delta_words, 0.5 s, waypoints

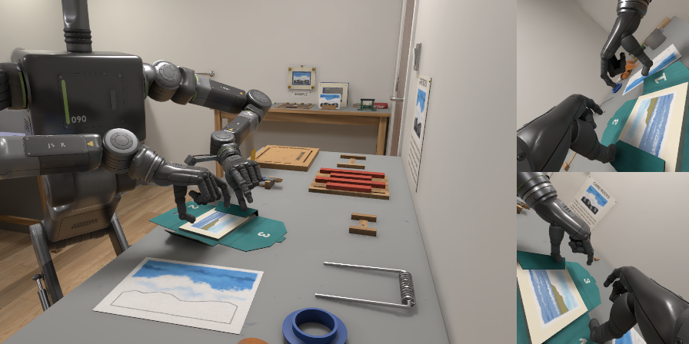R -104 309 737, 41 91 -6, 91 -40 11, 44, tips 16 7 118, 15 87 120, 6 44 75, -10 40 66, -21 39 59. L -29 328 841, 34 80 -50, -19 58 79, 41, tips 15 -12 124, 15 -91 126, 6 -44 75, -10 -41 66, -21 -39 60. Base. Camera 1177, 0 29 96, 100 0 0

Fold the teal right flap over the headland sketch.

R left 70 down 23 near 8 tipaway 1 ccw 13 tipright 11 open 5t499497506i500503505m500500500r500499500l500500500 L right 1 down 13 away 1 tipaway 0 open 21t501520496i500500500m500500500r500500500l500500500 B500500500
